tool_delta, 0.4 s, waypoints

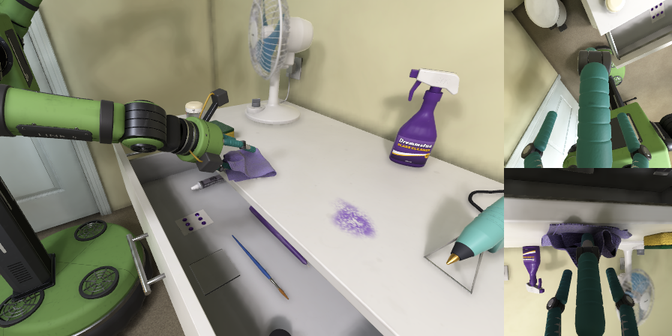R -25 261 495, 60 50 62, -80 43 42, 60. L -350 -46 890, 0 100 0, 56 0 -83, 102. Camera 515, 1 52 85, 100 -3 0

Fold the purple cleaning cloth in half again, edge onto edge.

R518477492500500500500 L500501500
